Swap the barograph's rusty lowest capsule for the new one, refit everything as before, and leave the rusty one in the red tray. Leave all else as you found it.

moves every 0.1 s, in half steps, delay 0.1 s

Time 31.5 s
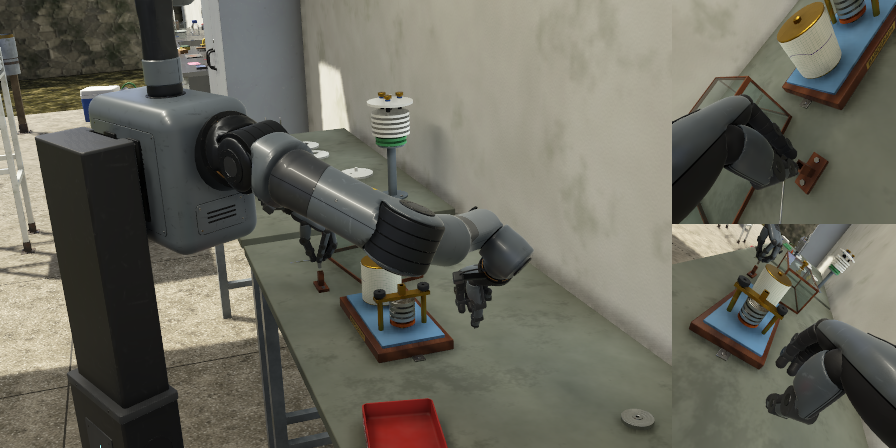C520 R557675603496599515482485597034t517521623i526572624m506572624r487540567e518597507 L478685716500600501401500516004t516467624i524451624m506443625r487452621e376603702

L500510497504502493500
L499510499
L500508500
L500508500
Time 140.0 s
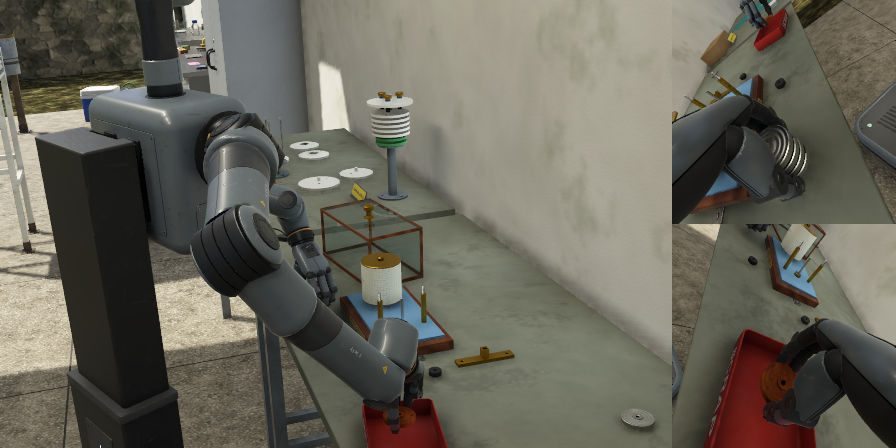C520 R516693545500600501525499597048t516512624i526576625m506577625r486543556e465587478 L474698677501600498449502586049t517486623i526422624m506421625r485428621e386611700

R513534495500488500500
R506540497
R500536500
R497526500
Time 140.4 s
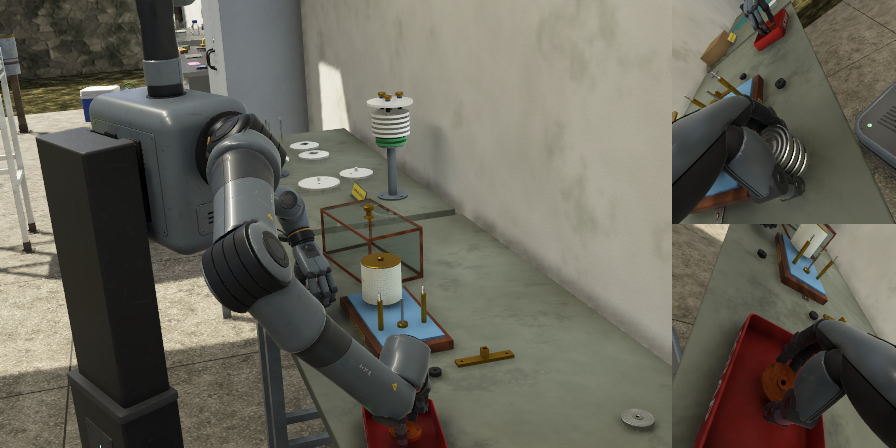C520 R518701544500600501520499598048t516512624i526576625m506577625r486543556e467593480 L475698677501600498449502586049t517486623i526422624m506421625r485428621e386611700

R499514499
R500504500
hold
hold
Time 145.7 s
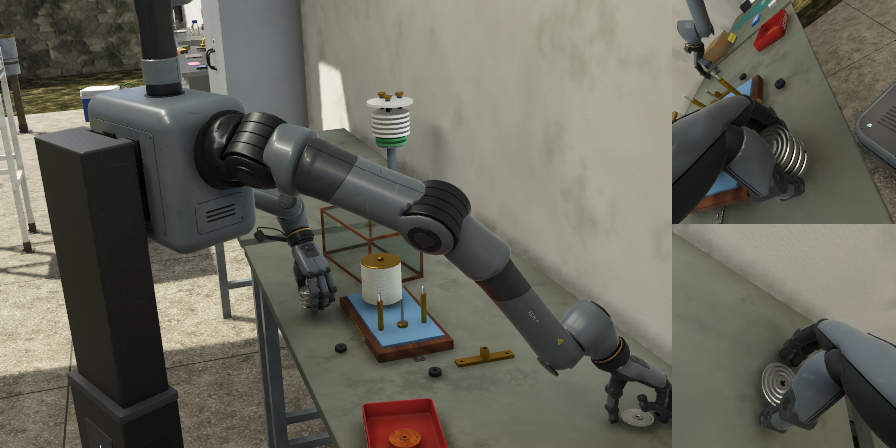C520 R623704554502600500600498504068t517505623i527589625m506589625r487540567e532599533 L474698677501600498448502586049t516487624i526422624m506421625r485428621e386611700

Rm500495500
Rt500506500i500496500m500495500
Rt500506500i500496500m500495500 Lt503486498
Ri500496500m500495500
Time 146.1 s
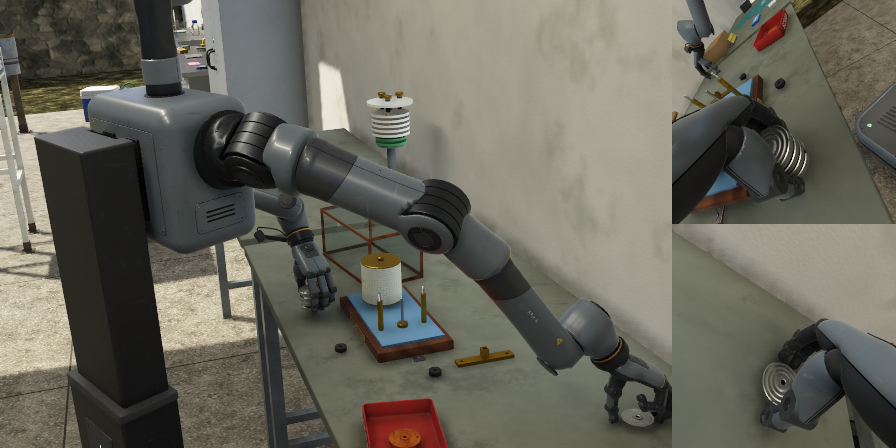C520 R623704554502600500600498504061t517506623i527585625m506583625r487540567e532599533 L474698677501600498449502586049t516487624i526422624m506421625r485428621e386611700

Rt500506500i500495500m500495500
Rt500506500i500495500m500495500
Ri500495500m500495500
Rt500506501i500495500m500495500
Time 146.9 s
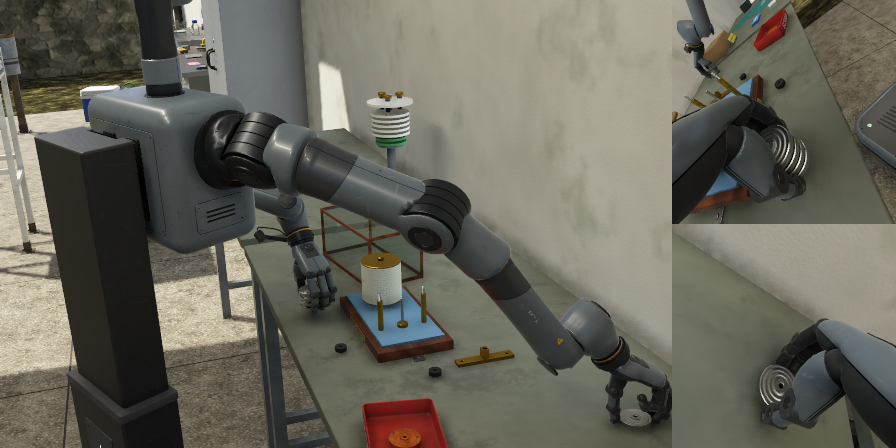C520 R623704554502600500600498504051t517508624i526574625m506576624r487540567e532599533 L474698677501600498449502586049t518487624i526422624m506421625r485428621e386611700

Rt501513499i500496499m500493499r500500497 Lt500486498
R500506500t501515499i500495499
R500504500i500495499m500494499r500500497
R495490506500496500500i500494499r500500497
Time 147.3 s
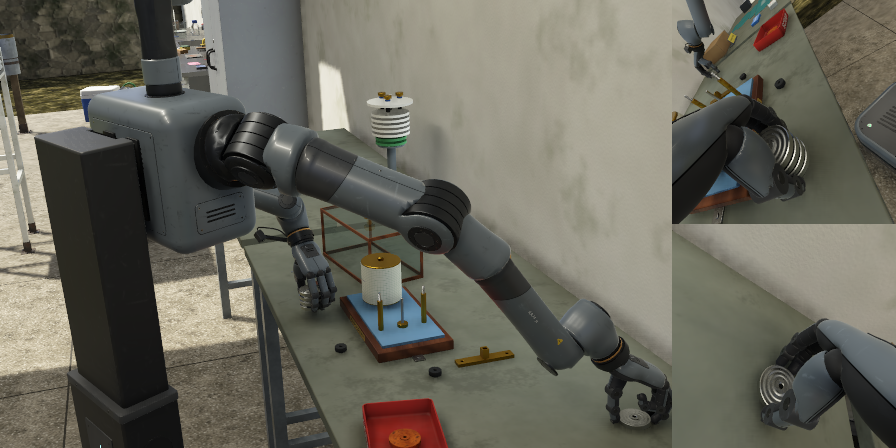C520 R623704554502600500600498504049t517508623i526573625m506574624r487540564e532599533 L474698677501600498449502586049t517487624i526422624m506421625r485428621e386611700

R485474516500490500500t500515499r500500497
R462460536500478497500m500493498r500500497
R435454557501466499500
R420452570500458500500t501514499r500501497
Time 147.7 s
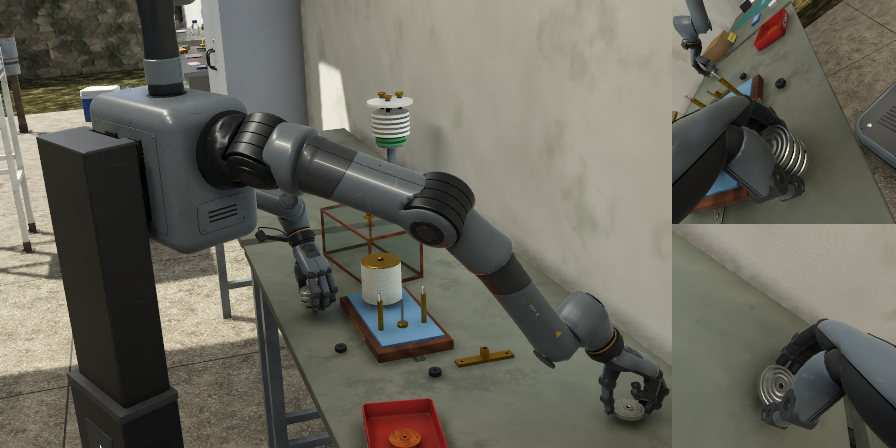C520 R619700558502600500599498513048t516509623i526573625m506575625r487540561e532593526 L475698677501600498449502586049t517487624i526422624m506421625r485428621e386611700

R414454576500454500500
R414460576501454501500
R413464578501452501500r500501498
R413464581501452501500
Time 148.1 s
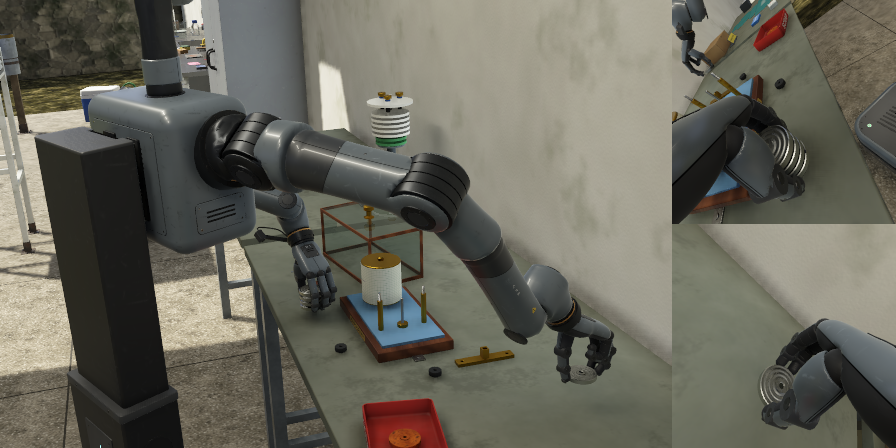C520 R601690574503600500590498544048t516509623i526573625m506574625r487541558e529583517 L474698677501600498449502586049t517487624i526422624m506421625r485428621e386611700

R412464579500452503500
R412466579500452503500e509464508
R412468579501454501500e509468514 Le500502500
R412470579501454501500
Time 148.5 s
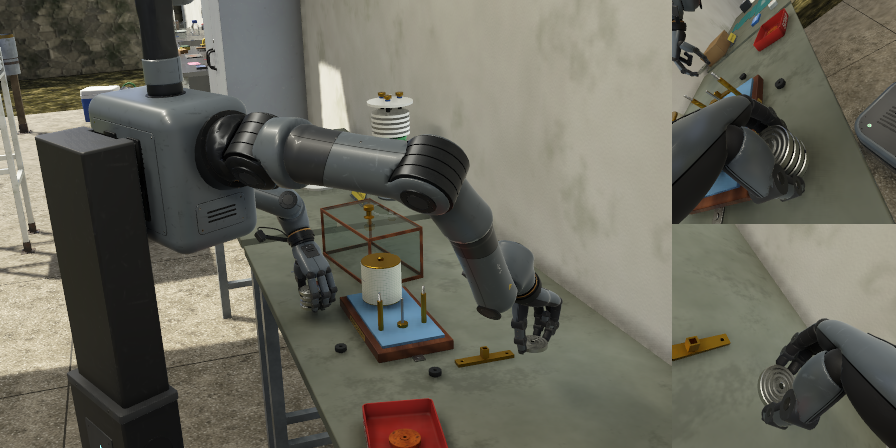C520 R582682591502600501568498573048t516509623i526573625m506574625r486542556e529576516 L474698677501600498449502586049t517487624i526422624m506421625r485428621e386611700

R412472576500452503500
R413472578499452501500
R412474579500452500500
R412476579500452500500
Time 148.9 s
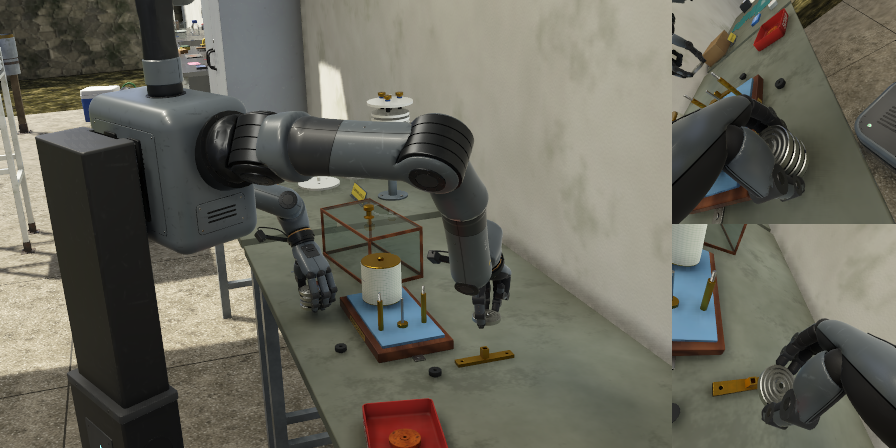C520 R563676608502600502538498593048t516509623i526573625m506574625r486542556e532570521 L474698677501600498449502586049t517487624i526422624m506421625r485428621e386611700

R410478581499452501500
R413482581499454501500
R413490581501452501500
R413500578501454501500
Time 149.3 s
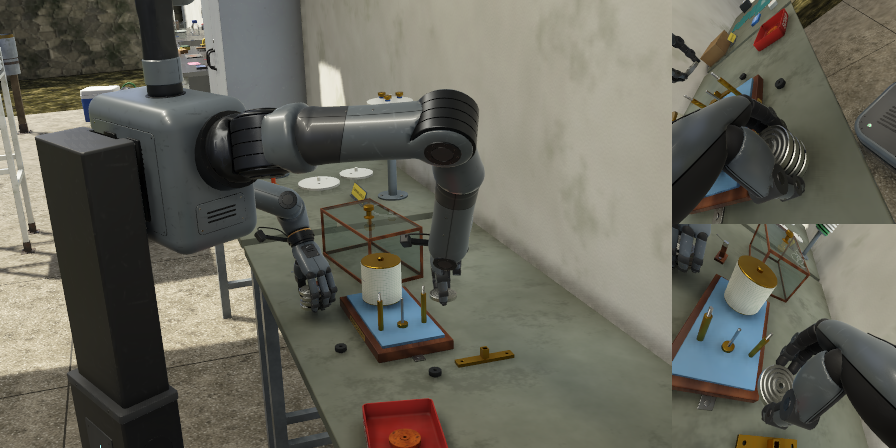C520 R543671626501600502502498600048t516509623i526573625m506574625r486542556e537564535 L474698677501600498449502586049t517487624i526422624m506421625r485428621e386611700

R418512572499458501500
R444528549500470500500
R471538525500484500500
R490526508
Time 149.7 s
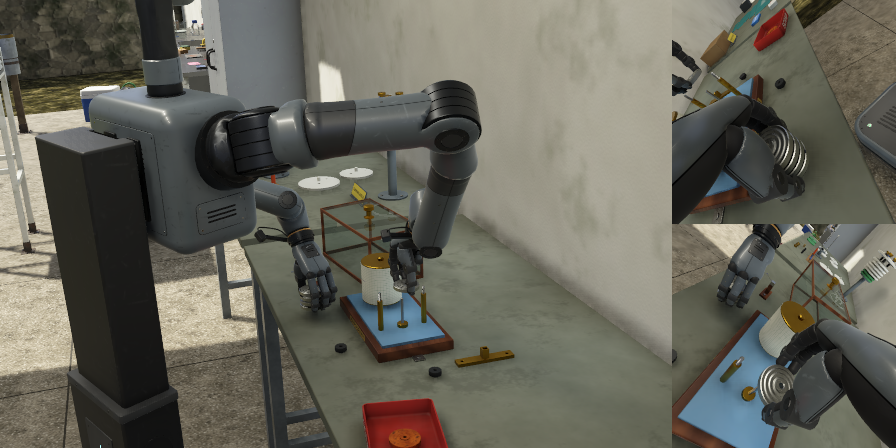C520 R527674641500600502472498596048t516509623i526573625m506574625r486542556e540566553 L474698677501600498448502586049t517487624i526422624m506421625r485428621e386611700

hold
hold
hold
R499500501
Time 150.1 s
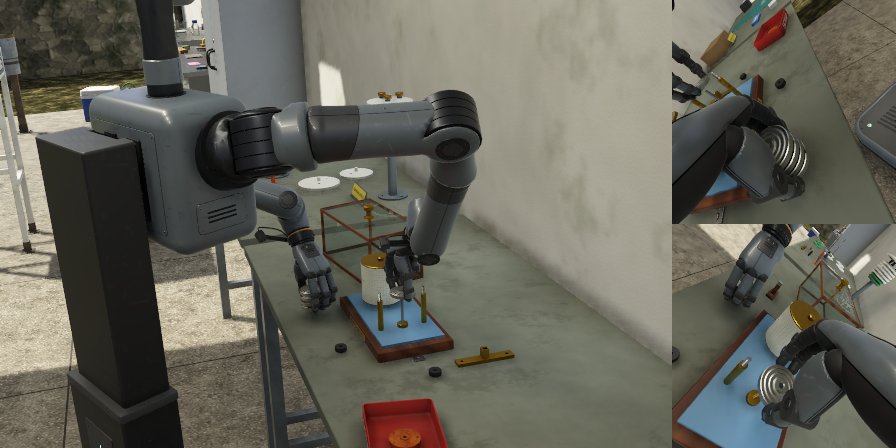C520 R526677642500600502470498595048t516509623i526573625m506574625r486542556e540569554 L474698677501600498449502586049t517487624i526422624m506421625r485428621e386611700

Rt502514499m500492498r500501500 Lt502486499i500508500m499505499
R500502503
R499506504
R497510506
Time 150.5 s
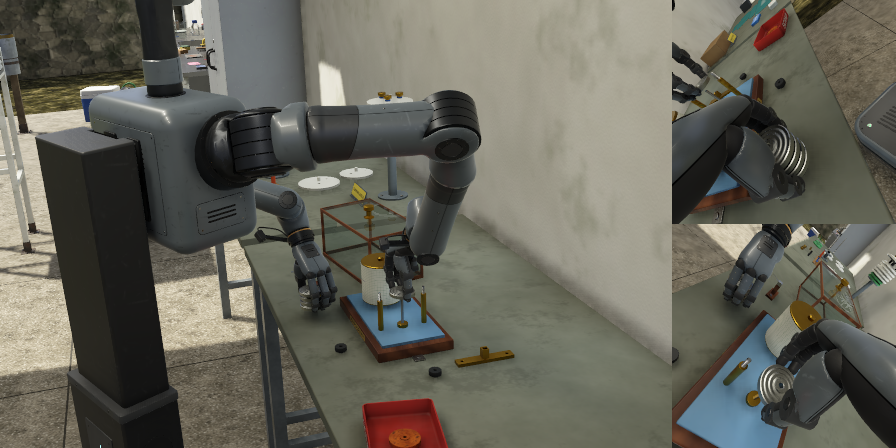C520 R526678643500600502470498595048t517509623i526573625m506574625r486543556e540570555 L474698677501600498449502586049t517487624i526421625m506421625r485428621e386611700

R497510503
R500508500
R500508500
R500506500
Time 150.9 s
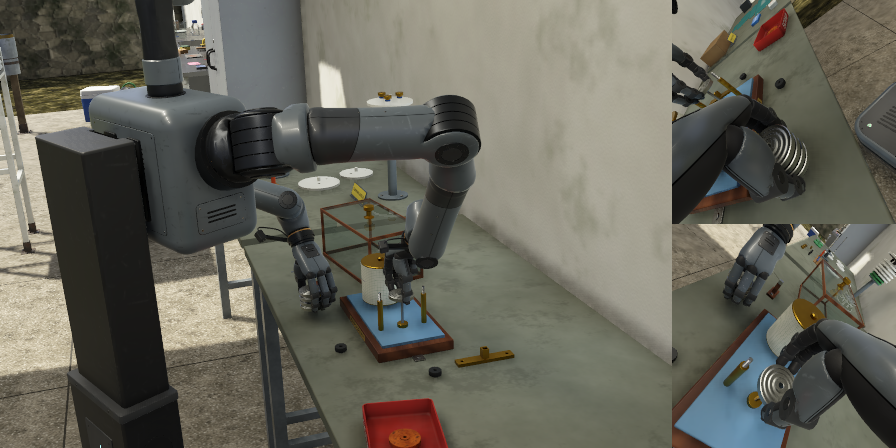C520 R525680643500600502470498595048t517509623i526573625m506574625r486543556e540572555 L474698677501600498449502586049t517487624i526421625m506421625r485428621e386611700

hold
hold
hold
hold
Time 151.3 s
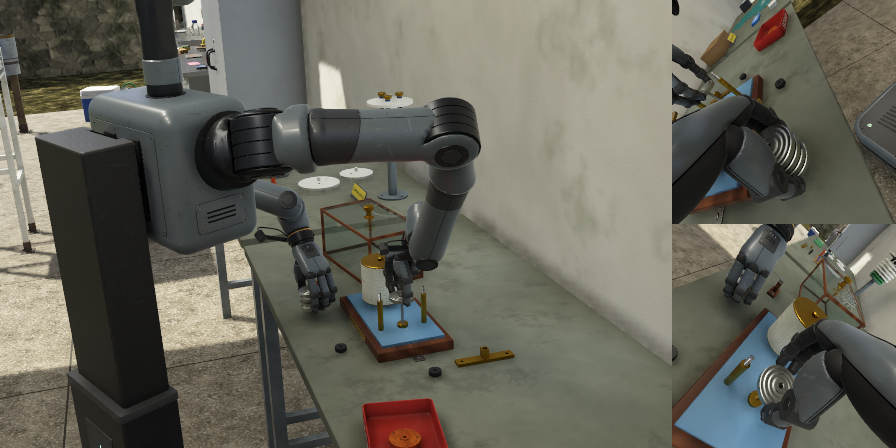C520 R525681643500600502470498595048t517509623i526573624m506574624r486543556e540572556 L474698677501600498449502586049t517487624i526421625m506421625r485428621e386611700

R500514500
R500528500
R500534500
R500536500
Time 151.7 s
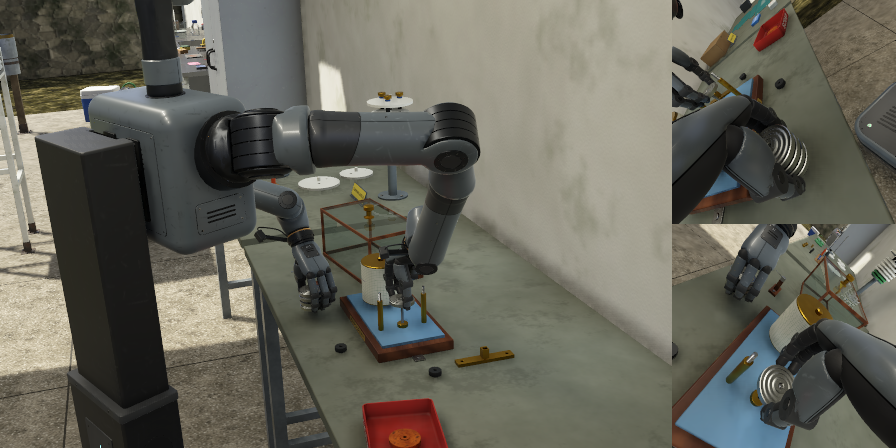C520 R525683643500600502470498595048t518509623i526573624m506574624r486543556e540575556 L474698677501600498449502586049t517487624i526421625m506421625r485428621e386611700

R500536500t499515499
R500534500
R497528500
R499522501
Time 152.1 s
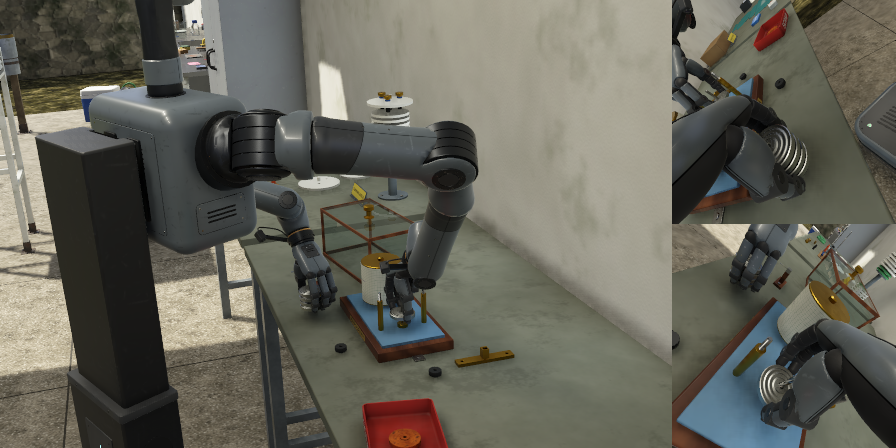C520 R525691643500600502470498595048t517509623i526573624m506574624r486543556e540583556 L474698677501600498449502586049t517487624i526421625m506421625r485428621e386611700

R500512500
R500504500
hold
hold
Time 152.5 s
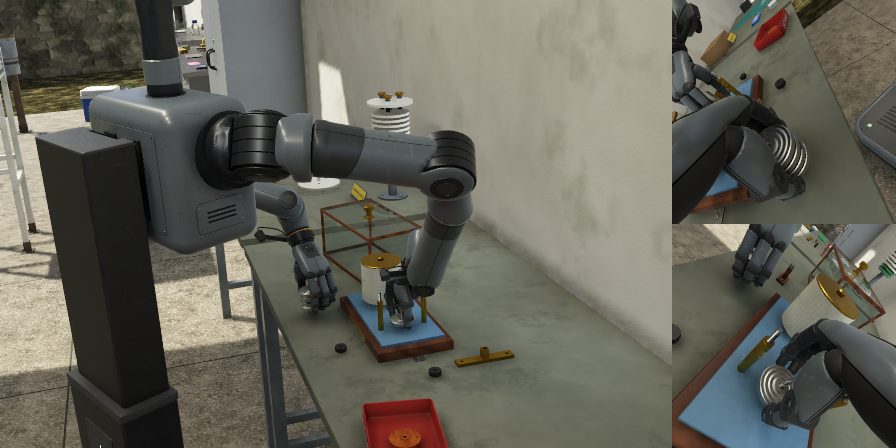C520 R525694643500600502470498595048t516509623i526573624m506574624r486543556e539586556 L474698677501600498449502586049t517487624i526421625m506421625r485428621e386611700

Rt501507500i500498500m500496499
R500498500t500501500i500500501m500499500
Rt500499500i500501500m500501500
Rt500499500i500501500m500502500
R500500500t500498500i500502499m500502500
R500496500t500498500i500503500m500503500
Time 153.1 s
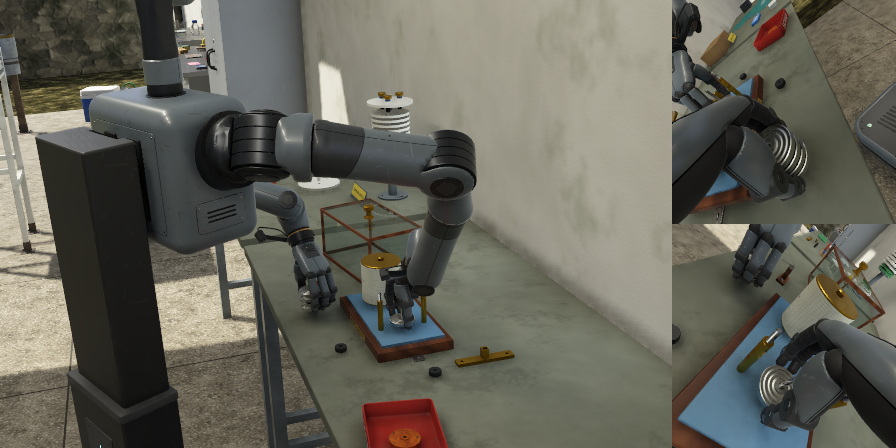C520 R525694643500600502470498595052t516506623i526574625m506575625r486543556e539585556 L474698677501600498449502586049t517487624i526421625m506421625r485428621e386611700

R500478500t500493500i501512500m500511500r500498504
R500458500t500496500r500497506 L501496499
R500444500t500499500r500497507 L510480492500502500500
R499440499t500503500r500499506 L521462486500504500500
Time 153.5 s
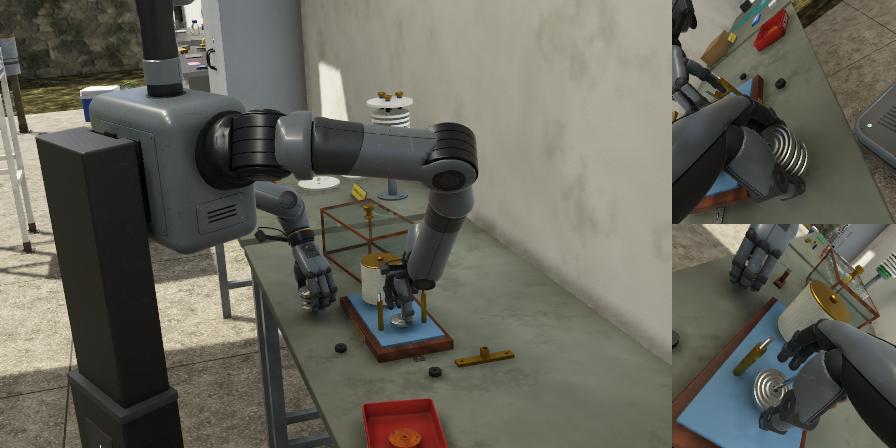C520 R525689644500600502470498595066t516501623i527584625m506584625r487541560e540581556 L475698677501600498448502586049t517487624i526421625m506421625r485428621e386611700

R500440497t500504500m500501500r500500504 L540448474500506500500
R505448491t500504500 L558442460500510500500
R525458469503502503500r500500501 L567440453501512499500
R546470444506504503500r500500501 L571442451500512500500e567492501
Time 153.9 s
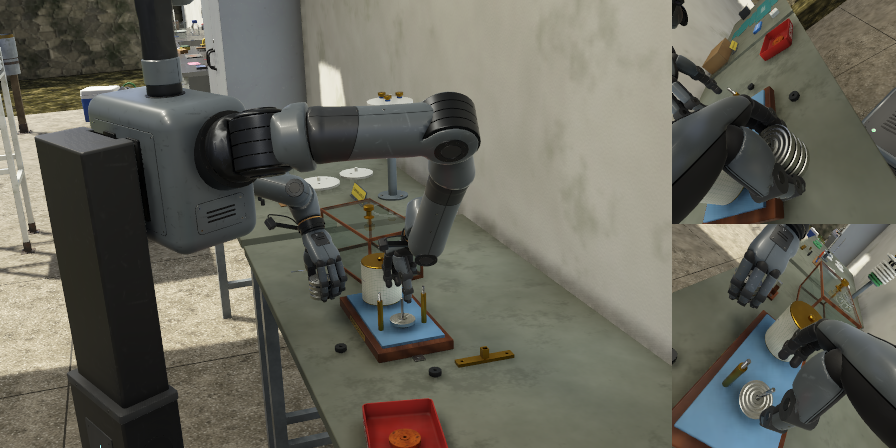C520 R526677643500600502470498595065t516505623i527587625m506587625r487540566e540569554 L483688672501600498453502588049t517487624i526421625m506421625r485428621e392609701

R559482424507506504500 L574448448500512500500e576492496
R567488415509508502500 L575452447500512500500e580494489
R572494409509508502500 L575456447500512500500
R571498410509506502500 L577460448500512500500
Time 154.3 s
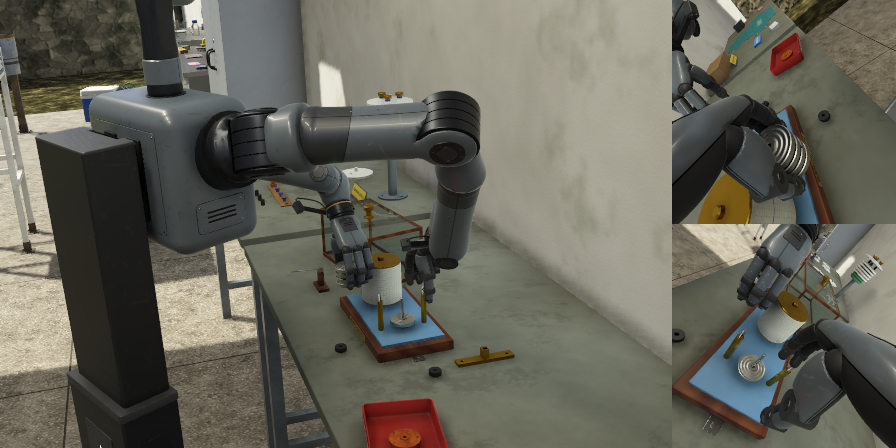C520 R538672628498600507474492596064t517506623i527587625m506587625r487540567e537567536 L499676661501600498461502592049t517487624i526421625m506421625r485428621e408608700

R568506410509506502500 L578468447500514497500
R565512416507508501500 L578478447500514497500
R552518434504506501500 L571500451500512500500
R533522457504504501500 L558522460500510500500
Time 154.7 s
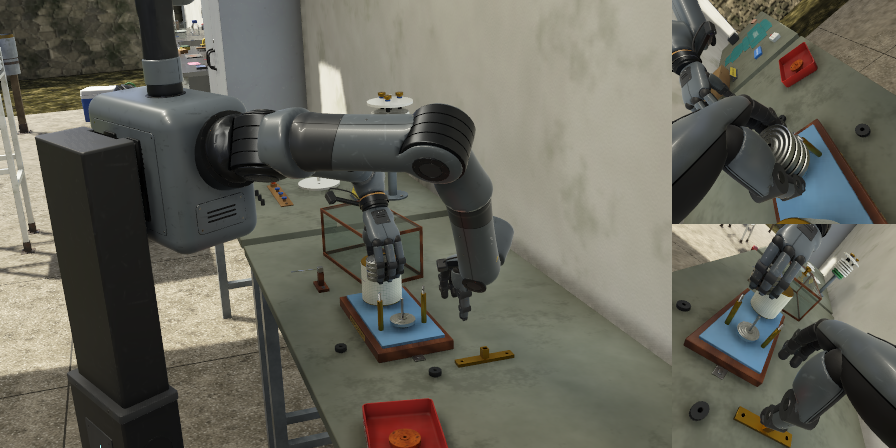C520 R553672608498599514480486597064t517506623i527587625m506587625r487540567e532568522 L517669649501600497471503596049t517487624i526421625m506421625r485428621e427607693

R516516479 L534538477
L514540494
R497498503 L501526501
hold
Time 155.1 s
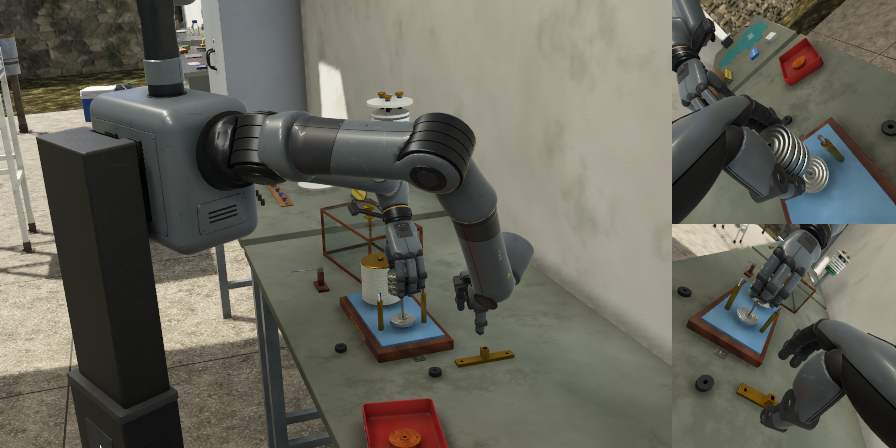C520 R558676602497599516482483597064t517506623i527587625m506587625r487540567e531570520 L525676643500600497475503597049t517487624i526421625m506421625r485428621e438609683

Lt500486498m499505499
hold
hold
hold
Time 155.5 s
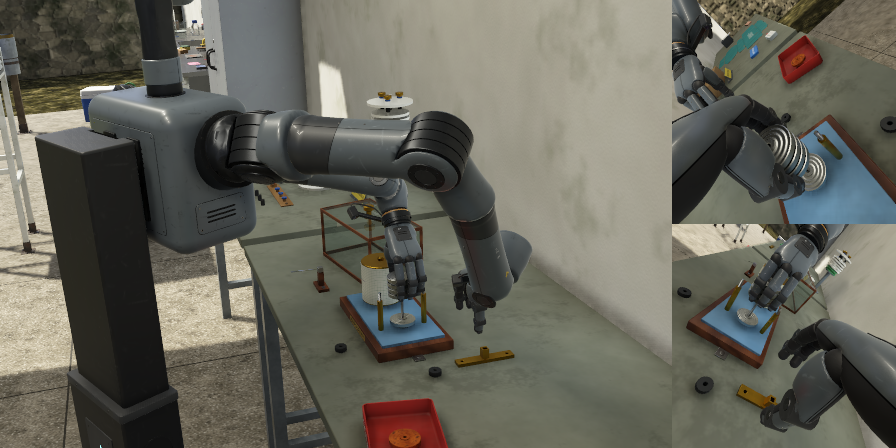C520 R558675603497599516482484597064t517506623i527587625m506587625r487540567e531570520 L525677644501600497475503597049t516486624i526421625m506421625r485428621e437610683

R500498500 L499498499
hold
L500498500
hold
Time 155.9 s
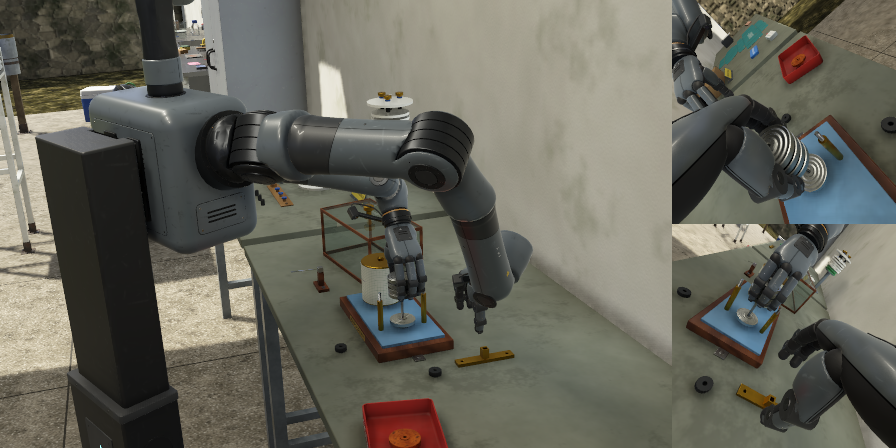C520 R558675603497599516482484597064t517506623i527587625m506587625r487540567e531570520 L525677643501600497475503597049t516486624i526421625m506421625r485428621e437610683

hold
hold
L501502499499500504500t502487498m499505499
L503504500499500507500
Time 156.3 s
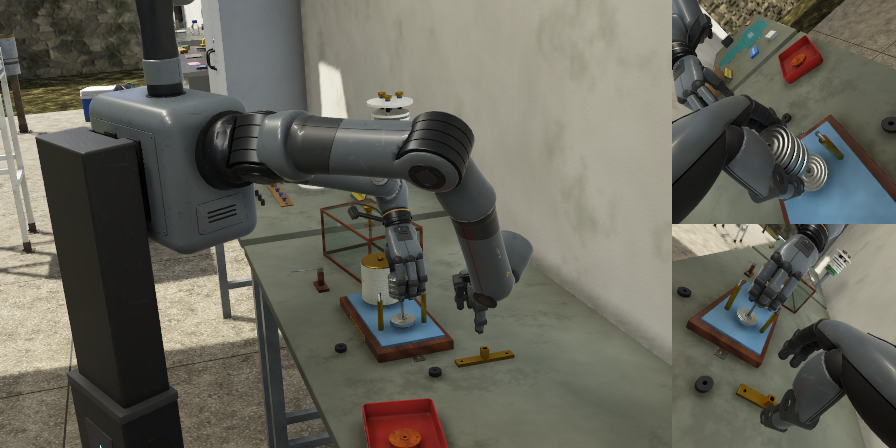C520 R558675603497599516482484597064t517506623i527587625m506587625r487540567e531570520 L525677643500600497475503597049t516486624i526421625m506421625r485428621e438610683

L503502500
L501500499500500503500
hold
hold
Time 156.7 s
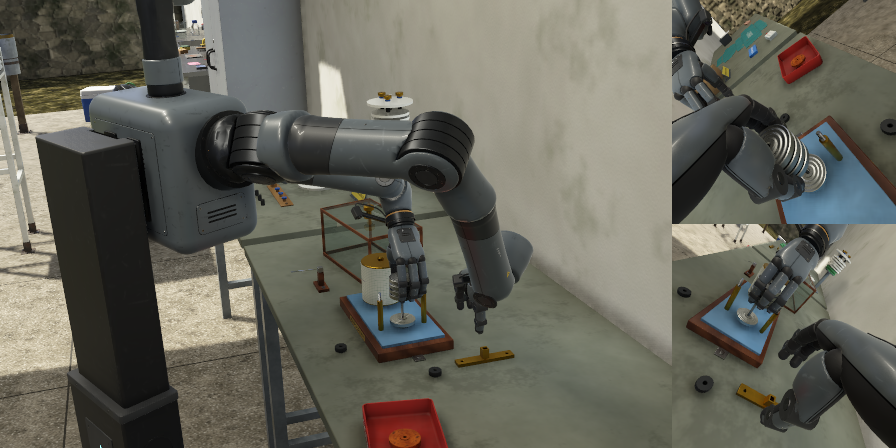C520 R558675603497599516482484597064t517506623i527587625m506587625r487540567e531570520 L526678643496600497475502597049t517486623i526421625m506421625r485428621e440610681

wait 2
L499498501499500499500
hold
L499500501499500499500
hold
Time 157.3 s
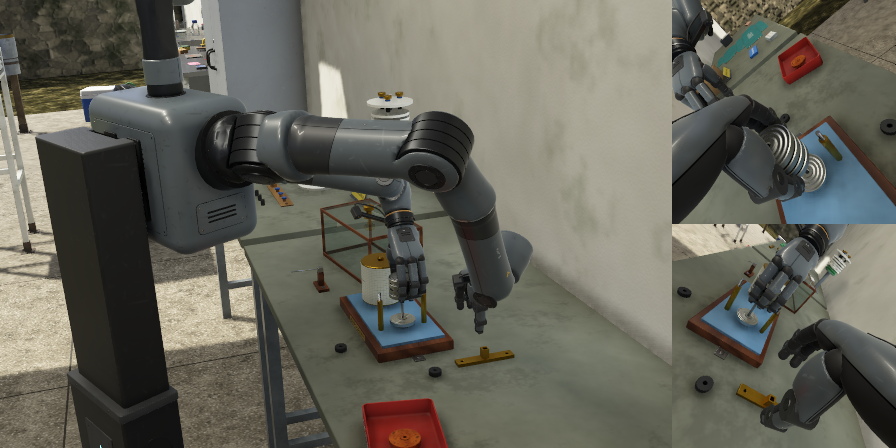C520 R558675603497599516482484597064t517506623i527587625m506587625r487540567e531570520 L525678643497600496475503597049t517486623i526421625m506421625r485428621e439610681

hold
hold
L500500500
L500502500
L499506499
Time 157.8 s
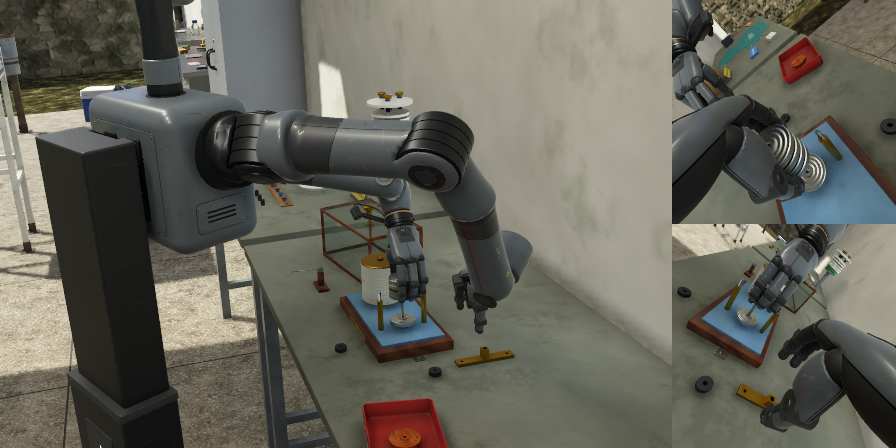C520 R558675603497599516482484597064t517506623i527587625m506587625r487540567e531570520 L526678643497600496475504597049t517486623i526421625m506421625r485428621e439610681

L499506499
L500504500
hold
Lt503487499i500508499m499505500
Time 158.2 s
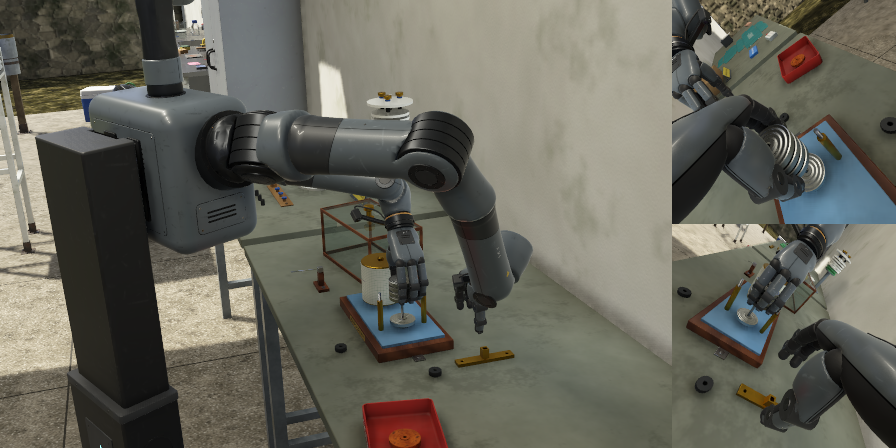C520 R558675603497599516482484597064t517506623i527587625m506587625r487540567e531570520 L526679643497600496475504597049t517486623i526421625m506421625r485428621e440610681

hold
L500500500
L499510501e504498498
L497522500e507500495
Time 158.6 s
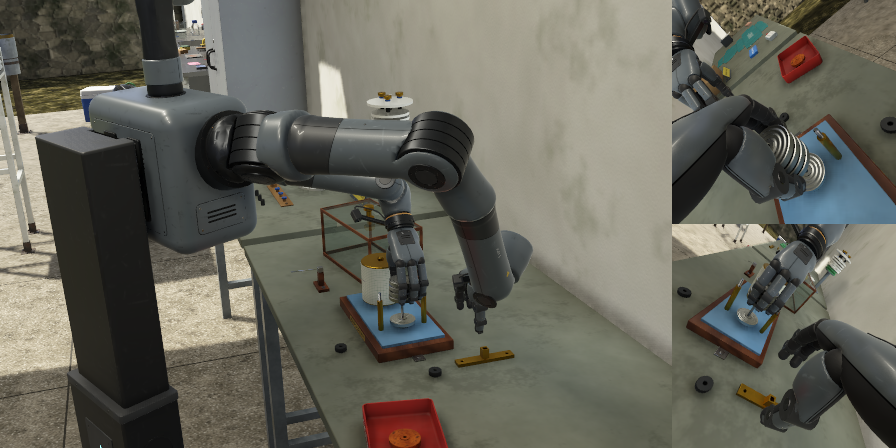C520 R558675603497599516482484597064t517506623i527587625m506587625r487540567e531570520 L526680643497600496475504597049t518487624i526421625m506421625r485428621e440610681

L499526499e504506490
L500526500t500486499i500509499m499505499
L500526500
L499526501
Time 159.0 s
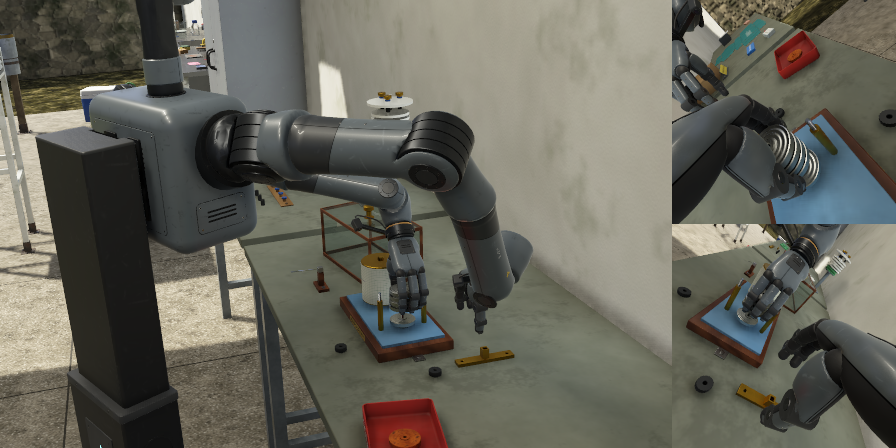C520 R558675603497599516482484597064t517506623i527587625m506587625r487540567e531570520 L526686643497600495475504597049t518487624i526421625m506421625r485428621e441611679

L499524499
L500520500
L500512500
hold
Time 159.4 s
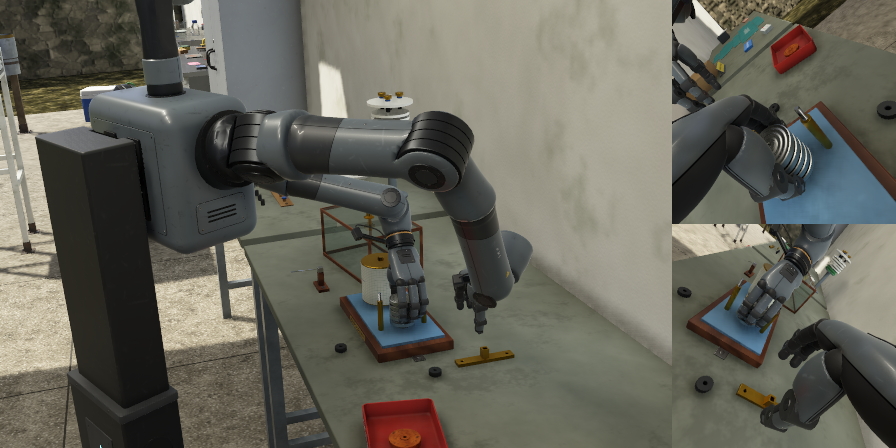C520 R558675603497599516482484597064t517506623i527587625m506587625r487540567e531570520 L525691643497600495475504597049t517487624i526422625m506421625r485428621e442613676

hold
R510506512499508499500t500503500i500497500m500497500 Lt501490499i500506499m499504499
R524518524497518500500t500509500i499492500m500492500 L500500500t500497500i500502500m500501500
R534546539497526500500t500513500i499488500m500488500 Lt500501500i500499500m500499500r500499500
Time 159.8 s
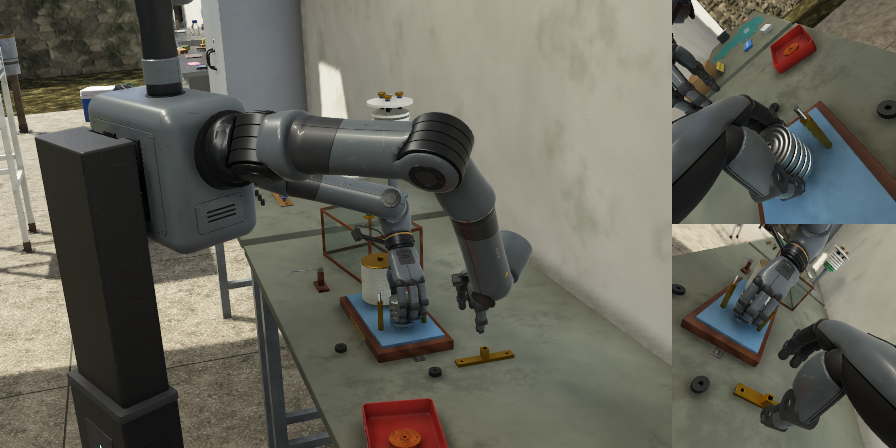C520 R559676604498599516486484598061t517508623i527585625m506586625r487540567e531571521 L525691643497600496475504597049t517487624i526422625m506421625r485428621e442613675

R542572549496532499500t500512500i499488500m500488500 Lt500501500i500499500r500498500
R534576539496526499500t500509500i500495500m500495500 Lt500501500i500498500m500498500r500497500
R522562526497518500500t500502500i500495500m500495500 L500496500t500502500i500497500m500497500r500497500
R509534511t500502500 L499476499t500505500i501494500m500494500r499493500
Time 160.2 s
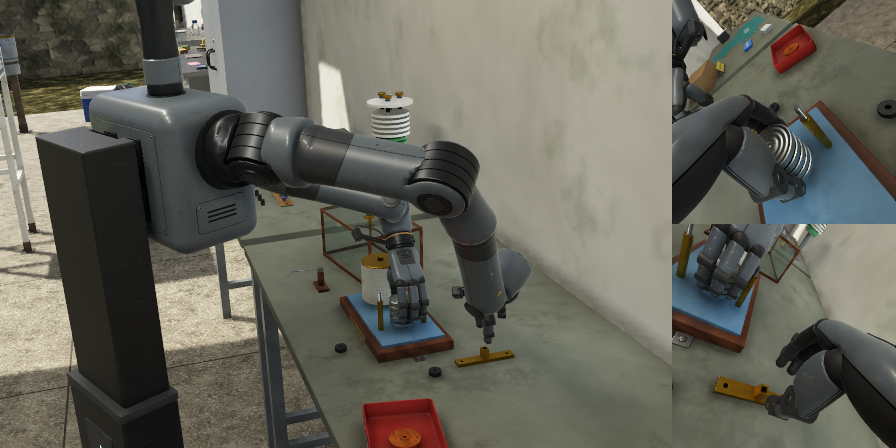C520 R567691613500599513505487599036t517521624i526573625m506574625r487540567e534583528 L525691643497600496475504597053t517489624i527419625m506419625r485426621e442613675

Rt501500500i500498500m500498500 L499454499t500506500i501493500m500493500r499487500
Rt501506499i500496499m500497499r500500499 L499442501t500504500i500496500r499489500
Rt501500500i500499500m500499500r500500501 L499438501m500498499
Rt500504499i500498499m500497499r500500499 L495438506500498500500e490474534
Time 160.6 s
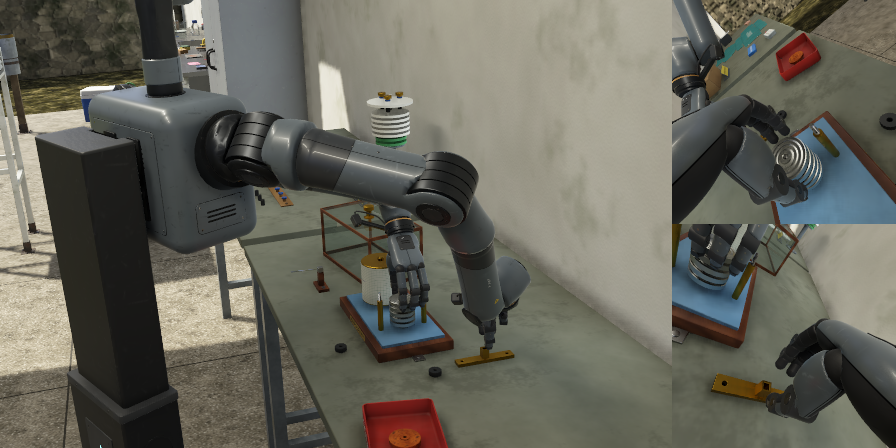C520 R568693613501599513507487599030t517523623i526569624m506570624r487540566e534587530 L525681643498600496475503597065t517494624i527413625m506412625r484414621e440611680

R501500501t499499500i500502500m500501500r500500501 L491438516500492500500
L472446545500480500500
L452456573500468500500t500499500
L439470591500460500500
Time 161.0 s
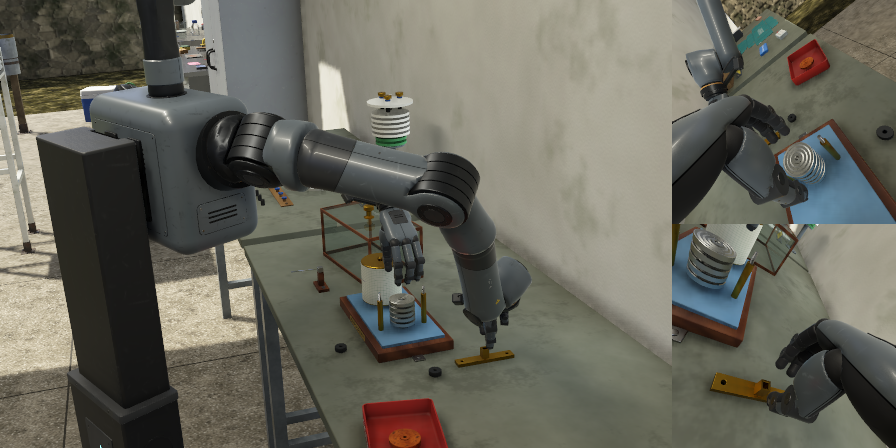C520 R568694613501599513508487599030t517523623i526570624m506570624r487540567e534587530 L522668650498600496465503593065t516494624i527413625m506413624r484413621e433606689

L436482594500456500500
L437490596500456500500
L439496596501456501500e401478534
L441502595501456501500e405474527
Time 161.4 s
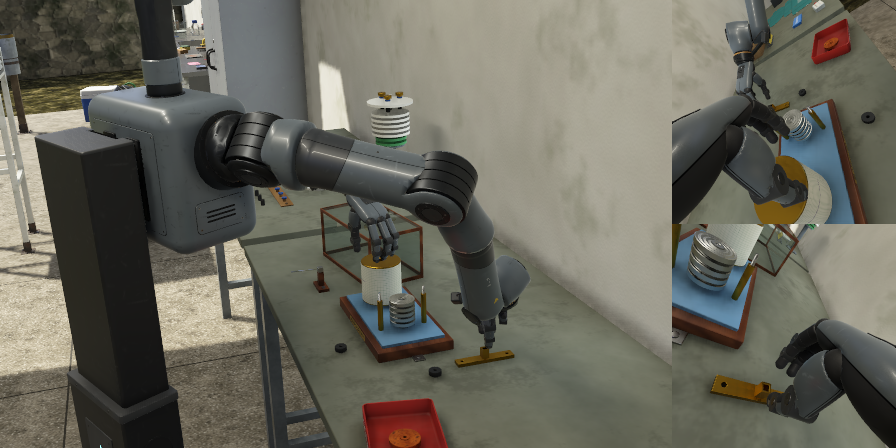C520 R568693614501599513507487599031t517523623i526571624m506571624r487540567e534587530 L507664671500600497436503577065t517494624i527413625m506413624r484413621e410604701

L441508595501456501500
L439514596503456500500
L438518595503458500500
L439526593501458501500
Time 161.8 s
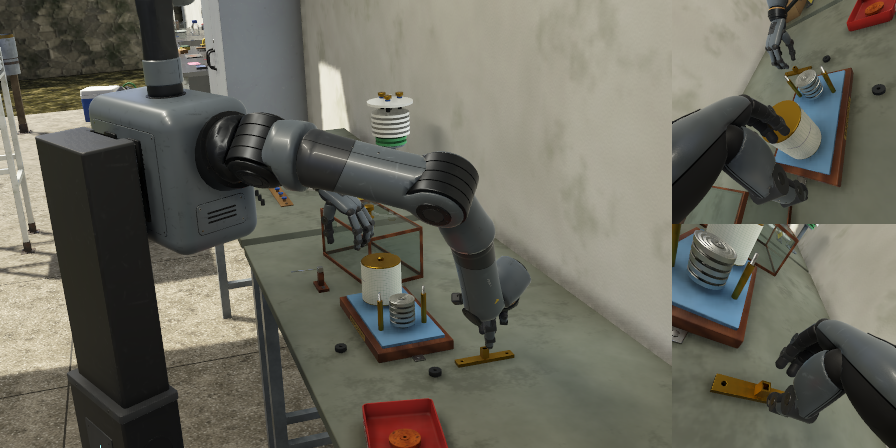C520 R568693614501599513507487599031t517523623i526571624m506571624r487540567e534587530 L494666692501600499414501551065t517494624i527413625m506413624r484413621e390599705

L445534590501458501500
L447552585501462501500
L454564572501468501500
L471564547501478501500
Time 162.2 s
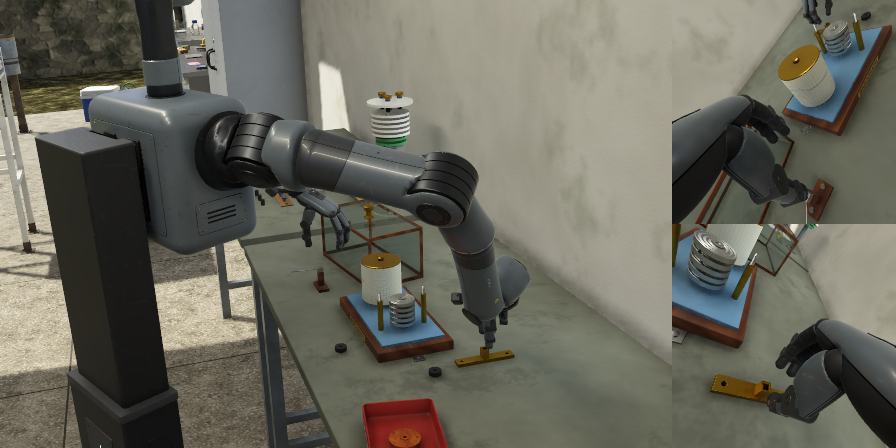C520 R568693614501599513507487599031t517523623i526571624m506571624r487540567e534587530 L482675711500600499403500523065t517494624i527413625m506413624r484413621e377598704

L484554523
L495530506503498500500
L500510500
hold
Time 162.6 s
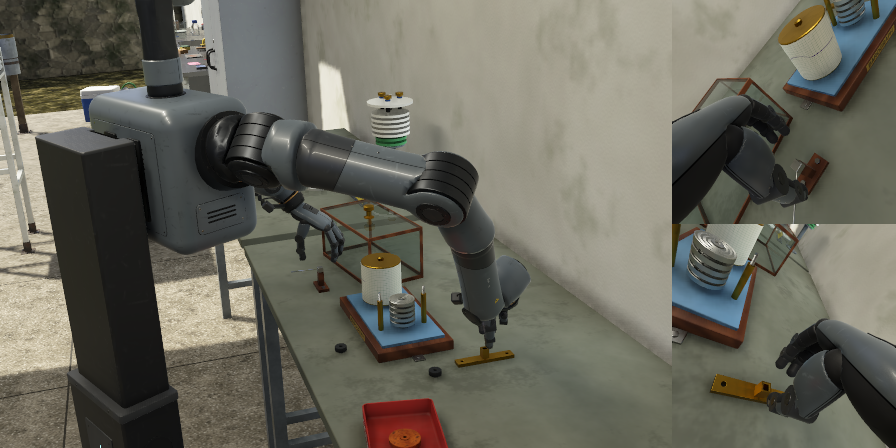C520 R568693614501599513507487599031t517523623i526571624m506571624r487540567e534587530 L478685716500600500401500516065t517494624i527413625m506413624r484413621e375602702

L500498500500500500500
hold
R500502500500502500500
R496516499500504500500 L500500500
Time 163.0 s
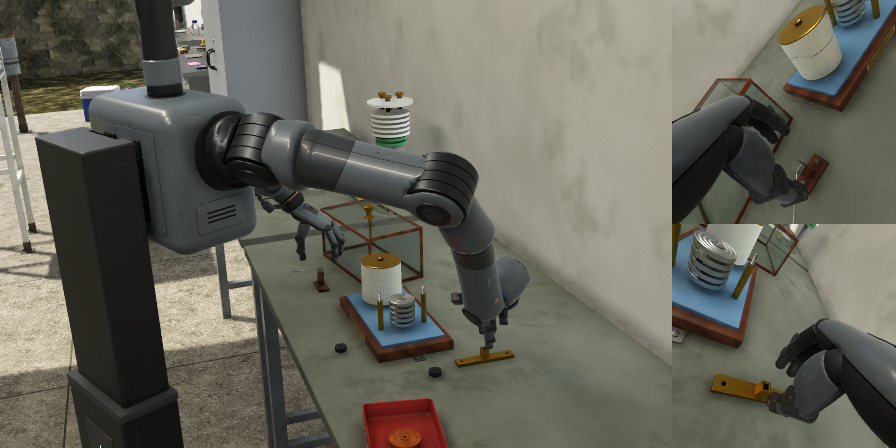C520 R568693614501599513508487599031t517523623i526571624m506571624r487540567e534587530 L478684716500600500401500516065t517494624i527413625m506413624r484413621e375602702

R494532497500504500500
R496534499
R497530500
R500518500
